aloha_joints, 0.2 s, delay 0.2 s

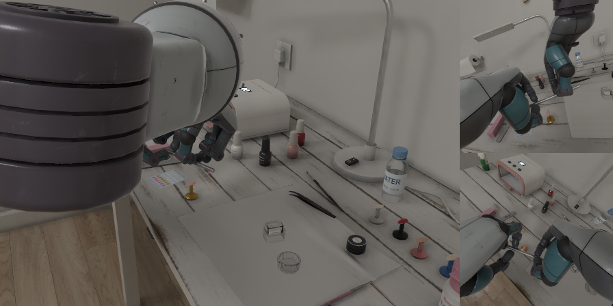R joints -11 85 30 107 79 -60 47, 579 -561 107, -21 34 -92, 86 -39 -34, 0, tips 24 46 133, 28 66 136, 9 56 79. L joints 89 -11 -87 87 5 -67 84, 609 -499 105, 23 -38 -90, -86 35 -37, 0, tips 24 -43 133, 28 -71 135, 8 -54 93. Torso joints 408. Camera -145 -888 524, 85 30 -44, 33 -94 1
[1.555, -0.192, -1.524, 1.513, 0.093, -1.173, 1.472, 0.00, 0.024, -0.043, 0.133, 0.028, -0.071, 0.135, 0.008, -0.054, 0.093, -0.191, 1.483, 0.517, 1.876, 1.387, -1.052, 0.817, 0.00, 0.024, 0.046, 0.133, 0.028, 0.066, 0.136, 0.009, 0.056, 0.079, 0.408]

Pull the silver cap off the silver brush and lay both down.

[1.555, -0.192, -1.524, 1.513, 0.093, -1.173, 1.472, 0.00, 0.024, -0.047, 0.133, 0.028, -0.066, 0.135, 0.008, -0.054, 0.093, -0.191, 1.484, 0.517, 1.876, 1.387, -1.051, 0.818, 0.00, 0.026, 0.055, 0.129, 0.030, 0.057, 0.130, 0.009, 0.056, 0.078, 0.408]
